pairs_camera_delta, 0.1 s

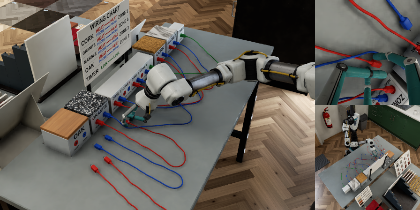R -102 72 1397, -40 56 72, -79 -62 4, 39, tips 0 37 173, 17 11 200, -18 10 200. Base. Camera 936, 0 -78 -62

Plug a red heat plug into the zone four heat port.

position x=+0 y=+0 z=+0 grip=-14 thumb thumb_x=+0 thumb_y=+0 thumb_z=-1 index index_x=-10 index_y=-7 index_z=+0 middle middle_x=+10 middle_y=-6 middle_z=+0
